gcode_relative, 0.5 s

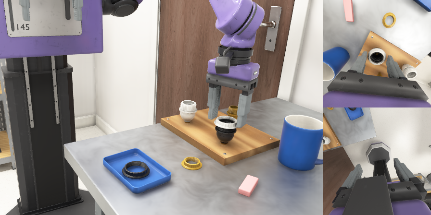R 358 -23 277, 0 0 -100, 0 -100 0, 94. L 588 284 83, 0 0 -100, -91 -41 0, 57. Camera 1071 -159 338, -81 47 -35, 48 87 4

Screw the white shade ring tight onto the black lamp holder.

T2 G91 G1 X0.0 Y0.0 Z0.0 A0.0 B0.0 C0.3 S30.0
